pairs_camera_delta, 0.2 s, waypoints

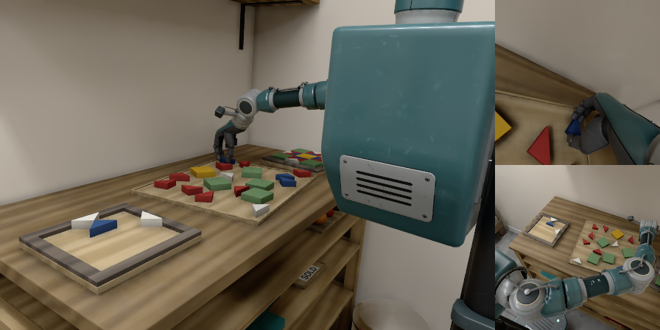R -77 -25 1244, -7 96 28, -61 -26 75, 26, tips 15 25 125, 25 65 126, 6 67 127, -10 40 66, -21 39 60. Base. Camera 330, 5 -96 -26

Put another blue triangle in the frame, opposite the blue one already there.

position x=+0 y=+0 z=+0 grip=-14 thumb thumb_x=+0 thumb_y=+4 thumb_z=-1 index index_x=-1 index_y=-3 index_z=-1 middle middle_x=+0 middle_y=-2 middle_z=-2 ring ring_x=+0 ring_y=+0 ring_z=-1 little little_x=+0 little_y=+0 little_z=-1 | base forward=+0 left=+0 turn_left=+0.0
